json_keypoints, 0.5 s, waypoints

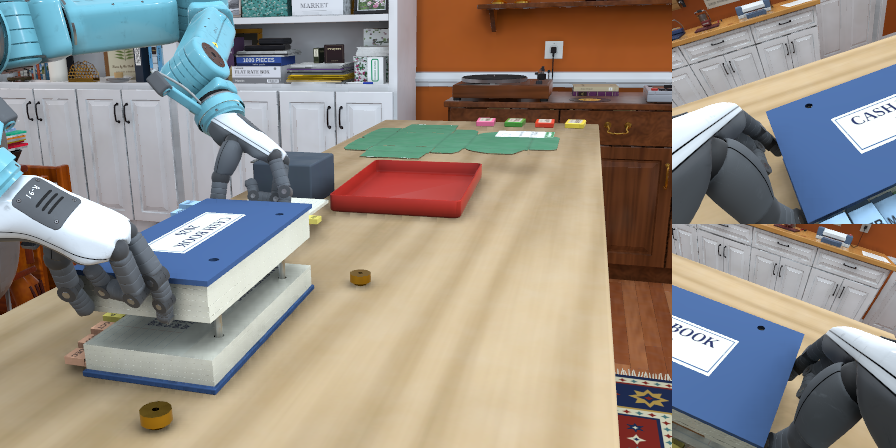R 507 -133 79, 0 45 -89, 100 -3 -1, 41, tips 8 10 124, 12 88 125, 6 43 72. L 504 130 82, 2 -46 -89, -100 -5 1, 41, tips 8 -10 124, 12 -89 125, 6 -43 73. Base. Camera 865 -625 309, -30 91 -27, 95 31 -2
{"right": {"points": [507.2, -186.9, 186.0, 477.1, -132.2, 79.1, 537.7, -133.9, 78.3], "thumb": [7.6, 10.1, 123.5], "index": [12.0, 88.1, 124.9], "middle": [6.2, 43.4, 72.4]}, "left": {"points": [501.9, 184.9, 188.8, 473.4, 128.6, 82.3, 534.3, 131.8, 81.8], "thumb": [7.7, -10.0, 123.6], "index": [11.9, -88.7, 124.9], "middle": [6.3, -43.4, 72.8]}, "base": [0.0, 0.0, 0.000]}

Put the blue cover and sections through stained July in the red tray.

{"right": {"points": [526.5, -177.7, 222.3, 495.5, -120.8, 116.8, 555.8, -120.9, 116.3], "thumb": [15.3, 8.0, 124.9], "index": [15.3, 84.0, 125.8], "middle": [6.2, 43.4, 72.3]}, "left": {"points": [524.6, 176.1, 226.0, 495.4, 119.2, 120.1, 555.4, 119.6, 120.3], "thumb": [15.7, -8.6, 124.0], "index": [14.9, -84.9, 125.6], "middle": [6.2, -43.4, 72.7]}, "base": [0.0, 0.1, 0.000]}
